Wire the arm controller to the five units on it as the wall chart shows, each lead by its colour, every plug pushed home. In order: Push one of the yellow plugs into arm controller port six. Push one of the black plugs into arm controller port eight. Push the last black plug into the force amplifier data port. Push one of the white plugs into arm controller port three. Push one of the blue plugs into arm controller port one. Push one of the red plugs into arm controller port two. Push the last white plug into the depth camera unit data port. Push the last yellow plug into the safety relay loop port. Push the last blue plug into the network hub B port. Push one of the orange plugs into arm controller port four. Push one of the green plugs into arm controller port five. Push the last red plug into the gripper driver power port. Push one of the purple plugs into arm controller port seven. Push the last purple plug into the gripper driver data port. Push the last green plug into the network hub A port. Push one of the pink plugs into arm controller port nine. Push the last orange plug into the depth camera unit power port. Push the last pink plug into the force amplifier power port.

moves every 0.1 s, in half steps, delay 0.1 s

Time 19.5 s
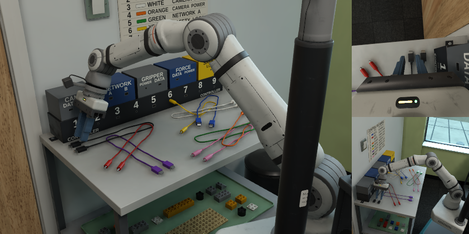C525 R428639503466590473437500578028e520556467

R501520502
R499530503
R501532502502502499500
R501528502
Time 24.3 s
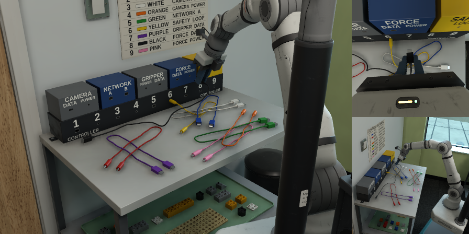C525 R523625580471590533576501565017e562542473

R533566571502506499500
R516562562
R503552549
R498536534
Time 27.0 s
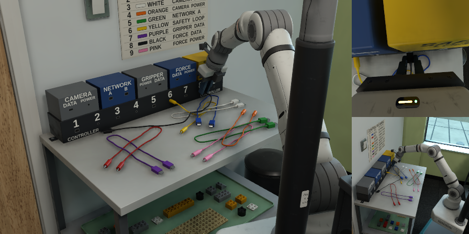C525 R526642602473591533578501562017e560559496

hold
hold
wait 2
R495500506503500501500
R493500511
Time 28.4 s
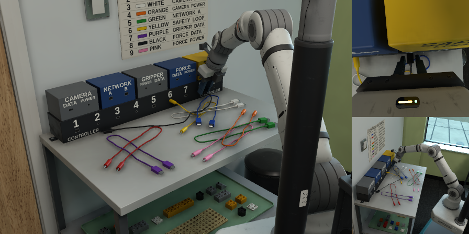C525 R525642602472590534578501563028e560559496

hold
R500498500
R500486500
R499470498500500500488
R502442493
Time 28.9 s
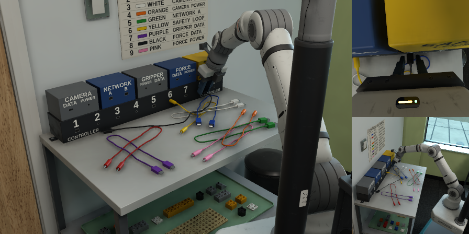C525 R525641602472590534578501563028e561558495

R501422483500498500500
R502408466500492500500
R499410446500486500500
R497422425499480498500
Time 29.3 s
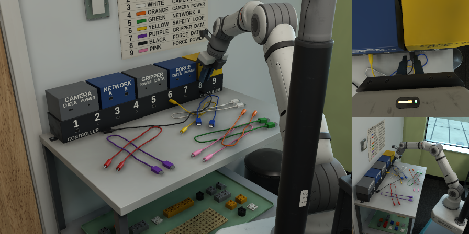C525 R525627599471590533576500565016e562553490

R490438409497474499500
R482458399497468499500
R475474395497464499500
R465492396499462498500
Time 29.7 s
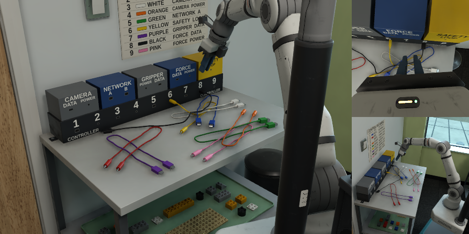C525 R524613581466590527563500577016e564543475

R456504401499462498500
R450514409497462499500
R444522417497462499500
R436530426497460499500
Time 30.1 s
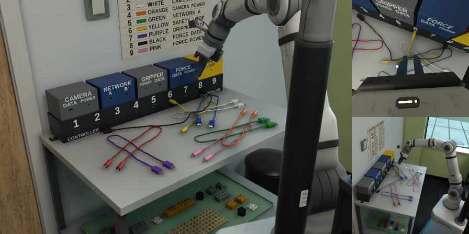C525 R514614558461591516537500593016e563536462

R431534434499460498500
R424538445499462498500
R419544450499462498500
R412548461499462498500
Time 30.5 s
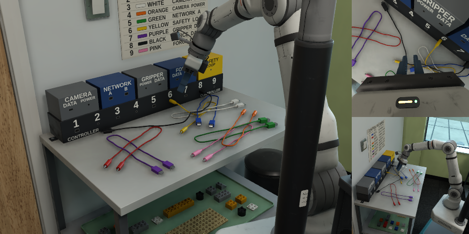C525 R501620546459591506513499599016e560537461

R409548470499464498500
R405550480499466498500
R408550487500468500500
R419544496500474500500
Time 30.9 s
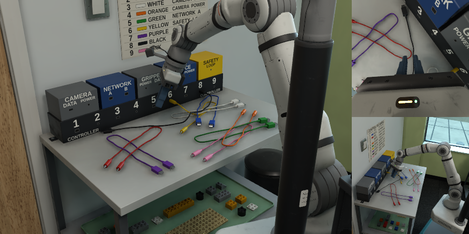C525 R482630540461592495487500599016e550542468

R435536502500480500500
R455526504500486500500
R474516504
R490506503501498502500
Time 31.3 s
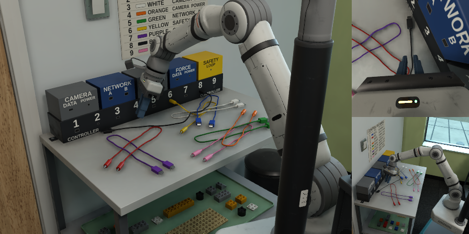C525 R468638539463592489472500596016e540549475

R498502501
hold
hold
R500508500
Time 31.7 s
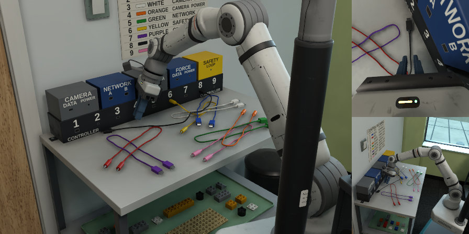C525 R466640540462592489471500596016e539550476

R500518500499500498500
R500528500
R500530500
R500528500
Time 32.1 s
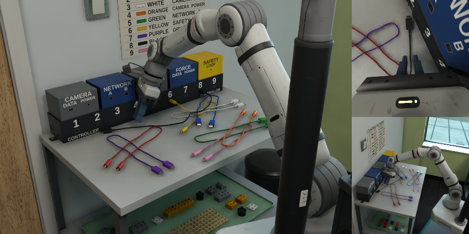C525 R466644540463592489471500596016e538552477

R500522500
R500514500
R502508499
hold
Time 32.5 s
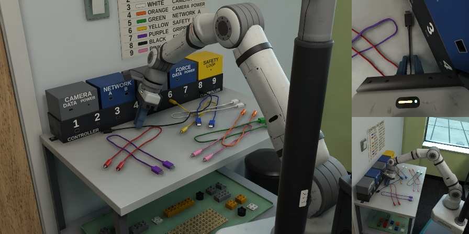C525 R466648540463592489471500596016e537552478

hold
R500500500502500499484
hold
hold
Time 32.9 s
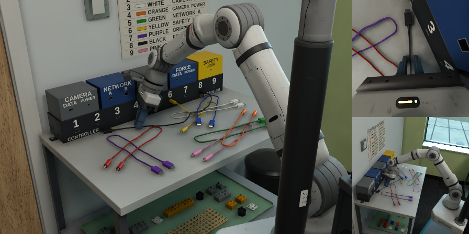C525 R467648540463592489471499596016e537552478

hold
hold
hold
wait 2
R506496500
